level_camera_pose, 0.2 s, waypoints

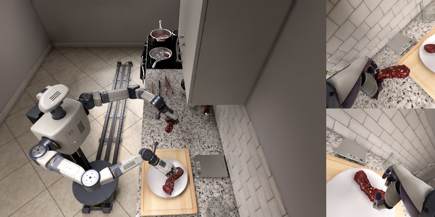R 51 1218 535, 24 97 -10, 90 -26 -35, 29, tips 16 16 107, 16 78 108, 6 43 74, -10 40 66, -21 39 60. L 71 1102 835, 0 100 0, -99 0 13, 0, tips 18 -39 104, 19 -58 106, 6 -45 63, -10 -43 56, -22 -42 51. Base. Camera 1333, 1 75 67, 100 -1 0
R513805384524597490590474465029t500500500i500500500m500500500r500500500l500500500 L518775459500600500401500513000t500500500i500500500m500500500r500500500l500500500 B500500500

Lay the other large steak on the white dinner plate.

R509794380523597491590475465029r500500499l501500500 L517776457501600500401501513001t501486492i503512493m500501500
